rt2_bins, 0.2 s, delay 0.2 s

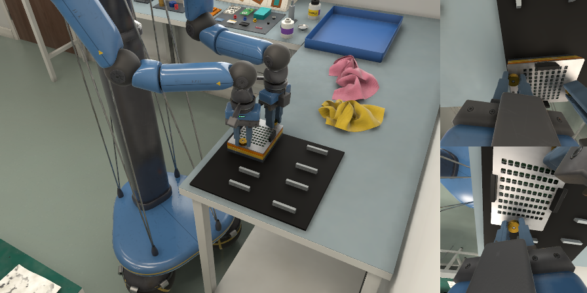R 396 100 61, 0 0 -100, 76 65 0, 23. L 389 236 61, 0 0 -100, 8 -100 0, 23. Base. Camera 1072 -511 822, -60 46 -65, 64 77 -5

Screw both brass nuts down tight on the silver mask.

0 128 128 128 128 128 37 255 128 128 128 128 128 38 255 128 128 128
